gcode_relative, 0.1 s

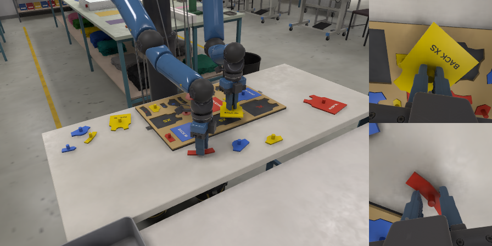R 643 -48 21, 0 0 -100, 77 -63 0, 30. L 471 146 61, 0 0 -100, 8 -100 0, 13. Base. Camera 1391 -328 630, -81 24 -53, 31 95 -4

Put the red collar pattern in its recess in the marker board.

T1 G91 G1 X-0.7 Y0.0 Z0.3 A0.0 B0.0 C0.0 S0.0
T2 G91 G1 X0.0 Y0.0 Z0.0 A0.0 B0.0 C0.0 S0.0
